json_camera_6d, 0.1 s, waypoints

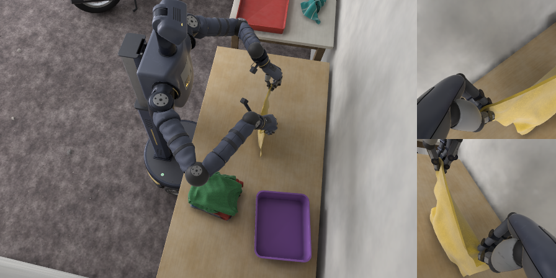R 259 -56 1539, -2 36 93, 92 -35 16, 0, tips 14 38 125, 21 49 125, 3 52 126, -13 47 122, -27 49 110. L 312 -255 1638, 1 56 83, -94 -27 20, 0, tips 14 -40 124, 21 -53 126, 4 -50 125, -13 -46 122, -28 -49 110. Base. Camera 2382, -2 -45 -89
{"right": {"position": [0.259, -0.056, 1.539], "rotation": [-0.385, -0.864, 0.324, 0.923, -0.353, 0.155], "gripper": 0.000, "thumb": [0.014, 0.038, 0.125], "index": [0.021, 0.049, 0.125], "middle": [0.003, 0.052, 0.126], "ring": [-0.013, 0.047, 0.122], "little": [-0.027, 0.049, 0.110]}, "left": {"position": [0.312, -0.255, 1.638], "rotation": [-0.334, 0.782, -0.526, -0.942, -0.270, 0.197], "gripper": 0.000, "thumb": [0.014, -0.040, 0.124], "index": [0.021, -0.053, 0.126], "middle": [0.004, -0.050, 0.125], "ring": [-0.013, -0.046, 0.122], "little": [-0.028, -0.049, 0.110]}, "base": [0.000, 0.000, 0.000]}

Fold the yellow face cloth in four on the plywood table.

{"right": {"position": [0.300, -0.034, 1.560], "rotation": [-0.380, -0.865, 0.326, 0.925, -0.351, 0.146], "gripper": 0.000, "thumb": [0.019, 0.074, 0.105], "index": [0.019, 0.029, 0.115], "middle": [0.005, 0.040, 0.120], "ring": [-0.013, 0.048, 0.122], "little": [-0.027, 0.050, 0.110]}, "left": {"position": [0.353, -0.233, 1.660], "rotation": [-0.339, 0.783, -0.522, -0.939, -0.246, 0.242], "gripper": 0.000, "thumb": [0.019, -0.076, 0.105], "index": [0.019, -0.030, 0.116], "middle": [0.005, -0.041, 0.120], "ring": [-0.013, -0.046, 0.122], "little": [-0.027, -0.049, 0.110]}, "base": [0.000, 0.000, 0.000]}
